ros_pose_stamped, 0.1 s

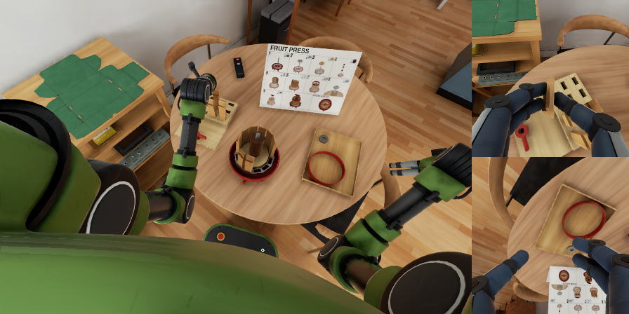R 491 -439 1000, 30 12 -95, -38 93 0, 55, tips 0 -36 145, 12 36 147, -12 35 147. L 627 353 984, 39 59 -71, 82 -57 -2, 5, tips 0 10 144, 12 -10 146, -12 -14 147. Base. Camera 92 17 1619, 41 12 -91, 29 -96 0
right_pose: {position: {x: 0.4913, y: -0.4394, z: 0.9999}, orientation: {x: -0.189, y: 0.968, z: 0.032, w: 0.161}}
right_gripper: {position: 0.0547}
right_thumb: {thumb_x: 0.0000, thumb_y: -0.0362, thumb_z: 0.1451}
right_index: {index_x: 0.0115, index_y: 0.0358, index_z: 0.1469}
right_middle: {middle_x: -0.0115, middle_y: 0.0354, middle_z: 0.1468}
left_pose: {position: {x: 0.6269, y: 0.3532, z: 0.9845}, orientation: {x: -0.820, y: -0.425, z: -0.336, w: 0.185}}
left_gripper: {position: 0.0049}
left_thumb: {thumb_x: 0.0000, thumb_y: 0.0104, thumb_z: 0.1438}
left_index: {index_x: 0.0115, index_y: -0.0098, index_z: 0.1461}
left_middle: {middle_x: -0.0115, middle_y: -0.0135, middle_z: 0.1466}
base: {forward: 0.0000, left: 0.0000, turn_left: 0.000}

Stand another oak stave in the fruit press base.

right_pose: {position: {x: 0.4911, y: -0.4393, z: 1.0001}, orientation: {x: -0.189, y: 0.968, z: 0.032, w: 0.161}}
right_gripper: {position: 0.0549}
right_thumb: {thumb_x: 0.0000, thumb_y: -0.0369, thumb_z: 0.1451}
right_index: {index_x: 0.0115, index_y: 0.0357, index_z: 0.1470}
right_middle: {middle_x: -0.0115, middle_y: 0.0353, middle_z: 0.1469}
left_pose: {position: {x: 0.5711, y: 0.3174, z: 0.9968}, orientation: {x: -0.848, y: -0.372, z: -0.339, w: 0.170}}
left_gripper: {position: 0.0000}
left_thumb: {thumb_x: 0.0000, thumb_y: -0.0087, thumb_z: 0.1347}
left_index: {index_x: 0.0115, index_y: 0.0072, index_z: 0.1381}
left_middle: {middle_x: -0.0115, middle_y: 0.0075, middle_z: 0.1366}
base: {forward: -0.0002, left: -0.0001, turn_left: 0.000}
